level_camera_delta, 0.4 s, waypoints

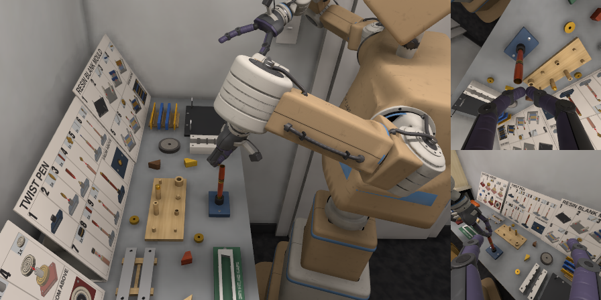R 69 402 961, -71 45 -55, -63 -4 78, 126, tips 0 -74 146, 0 74 147. L 25 610 718, -28 93 25, -67 0 -74, 0, tips 0 8 146, 0 -8 146. Base. Camera 784, 5 62 78, 100 -7 0

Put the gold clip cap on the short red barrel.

R500500500500500500500 L355560510499503499524t500513500i500489500 B500500500
